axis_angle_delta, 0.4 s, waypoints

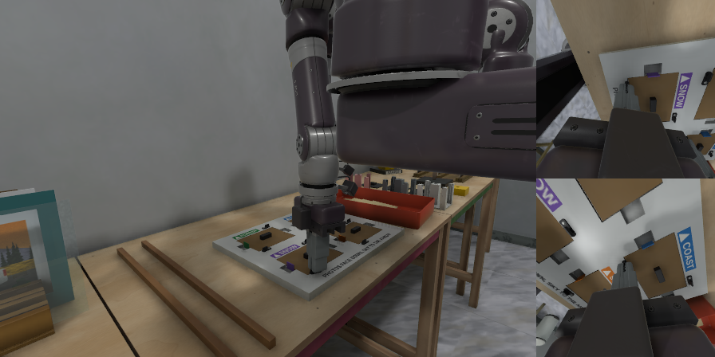R 371 -107 33, -1 0 -100, 95 -31 -1, 2. L 234 76 34, -1 1 -100, 95 -32 -1, 2. Base. Camera -60 475 300, 71 -67 -20, -69 -72 -3

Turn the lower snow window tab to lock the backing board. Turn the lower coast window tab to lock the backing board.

right position: 0.1 -0.1 -0.1; rotation: -0.01 0.00 -1.00 49.7; gripper: 0.0
left position: 0.1 -0.1 -0.1; rotation: 0.00 0.01 -1.00 49.1; gripper: 0.0
base: 0.0 0.0 0.0
